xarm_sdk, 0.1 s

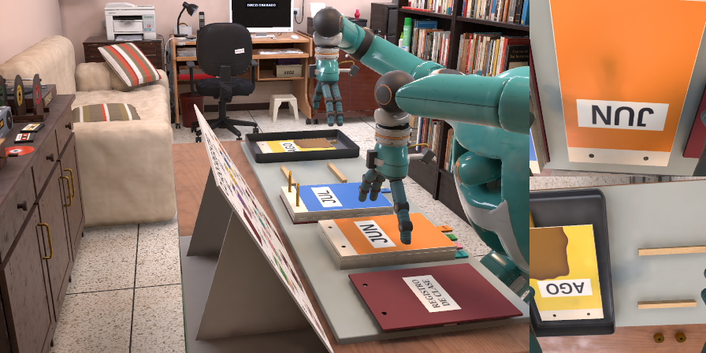R 394 -311 140, -1 0 -100, 10 100 0, 126, tips 0 -91 135, 12 90 136, -12 91 136. L 464 170 66, 0 -1 -100, 10 100 -1, 126, tips 0 92 135, 12 -91 136, -12 -91 136. Base. Camera 932 1011 488, -26 -90 -34, -96 27 0
right.set_servo_cartesian([393.6, -310.9, 140.2, -179.8, -0.4, 174.4])
right.set_gripper_position(850)
right.move_thumb(0.0, -91.4, 134.7)
right.move_index(11.5, 90.0, 136.4)
right.move_middle(-11.5, 90.8, 135.5)
left.set_servo_cartesian([464.1, 170.3, 65.6, -179.2, 0.1, 174.5])
left.set_gripper_position(850)
left.move_thumb(0.0, 91.7, 134.7)
left.move_index(11.5, -90.8, 135.6)
left.move_middle(-11.5, -90.9, 135.7)
base.move(0.0, 0.0, 0.0)

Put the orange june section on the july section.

right.set_servo_cartesian([393.8, -311.2, 140.2, -179.7, -0.4, 174.4])
right.move_thumb(0.0, -91.1, 134.6)
right.move_index(11.5, 90.4, 136.2)
right.move_middle(-11.5, 90.6, 135.7)
left.set_servo_cartesian([464.0, 176.2, 61.6, -179.4, 0.0, 174.5])
left.move_thumb(0.0, 91.6, 134.1)
left.move_index(11.5, -91.7, 135.4)
left.move_middle(-11.5, -91.7, 135.5)
